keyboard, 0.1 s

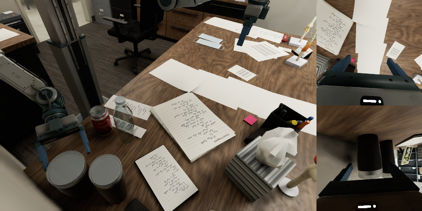R -254 468 236, 46 33 -82, 87 0 49, 102. L 352 285 673, 0 100 0, 52 0 86, 110. Camera 566, 2 72 70, 100 -2 0

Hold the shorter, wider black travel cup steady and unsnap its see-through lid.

R> d4 f3 s9 L> s1
